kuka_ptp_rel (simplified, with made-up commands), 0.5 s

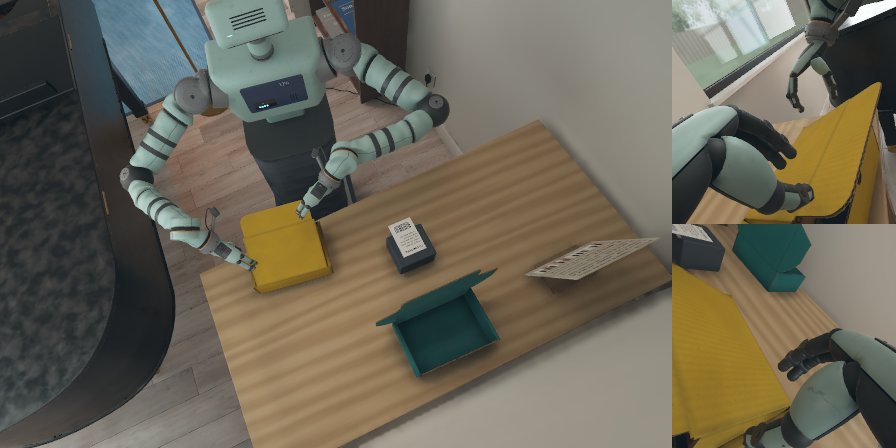R joints 50 61 -32 101 103 -71 27, 538 -199 153, -11 23 -97, 81 58 5, 58, tips 13 4 105, 18 75 106, 4 75 105. L joints 72 58 -62 124 69 -45 68, 450 4 199, -5 -45 -89, -75 61 -27, 26, tips 13 -20 105, 18 -59 105, 3 -59 105. Torso joints 223. Base. Camera 987 101 1250, -40 -1 -92, 21 97 -11

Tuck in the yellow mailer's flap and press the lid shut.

R: PTP_REL {A1 20.38, A2 -12.55, A3 -15.07, A4 -22.10, A5 10.02, A6 -22.76, A7 3.14}
R: GRIP(80.6)
R: SET_thumb({thumb_x -0.1, thumb_y -8.6, thumb_z -0.9})
R: SET_index({index_x 0.0, index_y 8.9, index_z -0.9})
R: SET_middle({middle_x 0.0, middle_y 8.9, middle_z 0.1})
L: PTP_REL {A1 9.83, A2 -5.37, A3 -2.75, A4 -5.74, A5 32.95, A6 -0.49, A7 -25.06}
L: GRIP(18.6)
L: SET_thumb({thumb_x 0.2, thumb_y -4.0, thumb_z -0.7})
L: SET_index({index_x -0.2, index_y 0.2, index_z -0.2})
L: SET_middle({middle_x 0.0, middle_y -0.6, middle_z -0.1})
